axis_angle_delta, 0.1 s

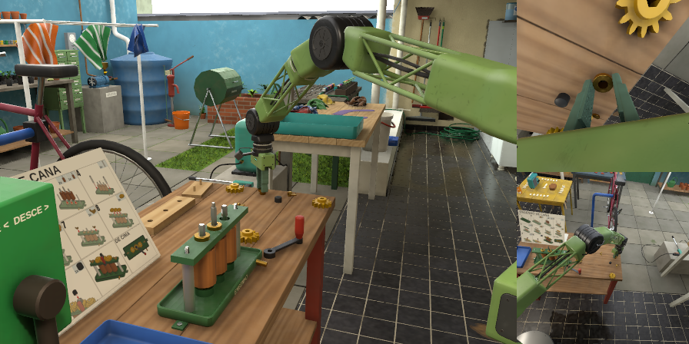R 1090 -260 14, 0 0 -100, 92 -39 0, 31. Base. Camera 26 750 524, 70 -65 -29, -68 -73 0

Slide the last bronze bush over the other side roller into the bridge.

position: -0.1 0.0 0.3; gripper: 0.0
base: 0.0 0.0 0.0
